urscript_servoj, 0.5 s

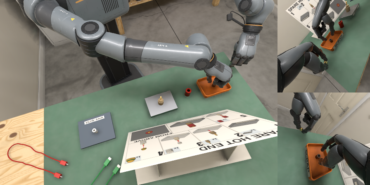R joints 89 -1 -79 35 -105 44 -156, 616 265 48, 4 3 -100, 80 59 5, 15, tips 16 25 124, 25 68 125, 6 44 67, -13 41 60. L joints 50 90 -63 94 122 -42 -43, 583 398 41, 3 -4 -100, -72 69 -5, 1, tips 17 -33 123, 24 -57 125, 6 -45 65, -14 -43 58. Torso joints 623. Base. Camera 782 -133 653, -45 14 -88, 50 86 -11
servoj([1.5548, -0.0251, -1.3810, 0.6158, -1.8346, 0.7722, -2.7186]) # right
rq_move(216) # right
set_thumb([0.016, 0.025, 0.124]) # right
set_index([0.025, 0.068, 0.125]) # right
set_middle([0.006, 0.044, 0.067]) # right
set_ring([-0.013, 0.041, 0.060]) # right
servoj([0.8780, 1.5679, -1.0911, 1.6351, 2.1363, -0.7346, -0.7515]) # left
rq_move(252) # left
set_thumb([0.017, -0.033, 0.123]) # left
set_index([0.024, -0.057, 0.125]) # left
set_middle([0.006, -0.045, 0.065]) # left
set_ring([-0.014, -0.043, 0.058]) # left
set_torso([0.623])
set_base([0.000, 0.000, 0.0000])

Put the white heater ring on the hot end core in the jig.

servoj([1.6551, 0.4170, -1.4036, 1.2107, -1.8854, 0.9492, -2.3801]) # right
rq_move(206) # right
set_thumb([0.016, 0.022, 0.124]) # right
set_index([0.026, 0.071, 0.125]) # right
set_middle([0.006, 0.044, 0.075]) # right
set_ring([-0.013, 0.040, 0.066]) # right
servoj([0.8784, 1.5675, -1.0915, 1.6351, 2.1353, -0.7347, -0.7505]) # left
rq_move(255) # left
set_thumb([0.018, -0.040, 0.121]) # left
set_index([0.023, -0.051, 0.123]) # left
set_ring([-0.014, -0.043, 0.057]) # left
set_base([0.000, 0.000, 0.0002])
